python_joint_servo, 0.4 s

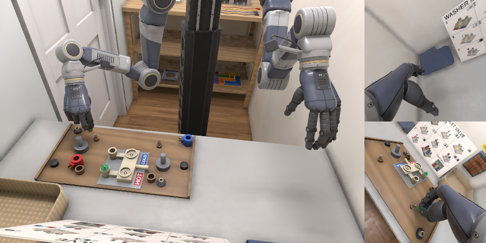R joints 74 14 -6 104 38 -103 -62, 303 -473 77, 0 -1 -100, 99 13 0, 0, tips 15 39 124, 25 52 125, 7 56 125, -10 40 61, -21 39 56. L joints -14 51 -2 89 -7 -103 11, 582 81 257, 2 -1 -100, -100 2 -2, 96, tips 15 12 123, 21 -106 124, 4 -106 125, -13 -107 122, -28 -104 102. Torso joints 602. Base. Camera 965 -286 657, -73 15 -67, 17 99 4
right.servo_j([1.297, 0.247, -0.105, 1.811, 0.669, -1.800, -1.081])
right.gripper.move(0.000)
right.move_thumb(0.015, 0.039, 0.124)
right.move_index(0.025, 0.052, 0.125)
right.move_middle(0.007, 0.056, 0.125)
right.move_ring(-0.010, 0.040, 0.061)
right.move_little(-0.021, 0.039, 0.056)
left.servo_j([-0.247, 0.895, -0.038, 1.552, -0.119, -1.797, 0.197])
left.gripper.move(0.096)
left.move_thumb(0.015, 0.012, 0.123)
left.move_index(0.021, -0.106, 0.124)
left.move_middle(0.004, -0.106, 0.125)
left.move_ring(-0.013, -0.107, 0.122)
left.move_little(-0.028, -0.104, 0.102)
torso.move(0.602)
base.move(0.000, 0.000, 0.000)

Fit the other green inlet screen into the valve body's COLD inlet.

right.servo_j([1.182, 0.499, -0.331, 1.554, 0.891, -1.992, -1.382])
right.move_thumb(0.016, 0.044, 0.122)
right.move_index(0.023, 0.049, 0.125)
right.move_middle(0.006, 0.053, 0.124)
right.move_ring(-0.010, 0.042, 0.058)
right.move_little(-0.021, 0.039, 0.054)
